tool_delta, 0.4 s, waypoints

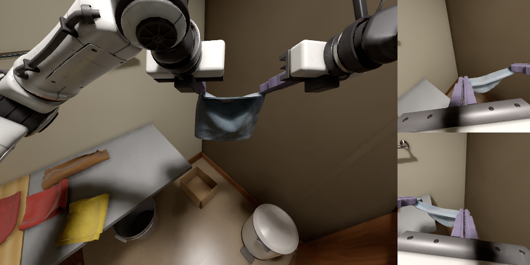R 188 157 358, -19 64 74, 98 10 17, 4. L 5 157 357, 18 64 75, 98 -9 -17, 4. Base. Head 0 42. Camera 1304, 0 67 74, 100 0 0

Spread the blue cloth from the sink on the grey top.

R500500499501500500500 L500498500499500500496 B544506642 E497499
